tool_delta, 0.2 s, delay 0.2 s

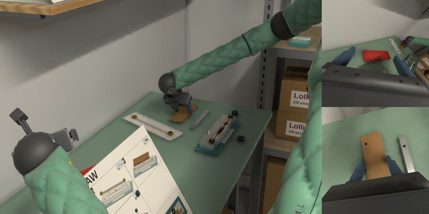R 78 743 1565, 30 81 50, 89 -5 -46, 60. L -280 455 800, -20 38 90, 93 -22 30, 110. Base. Camera 1584, -1 42 91, 100 3 0

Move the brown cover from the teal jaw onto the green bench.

R499500500500500500513 L500499500500500500500
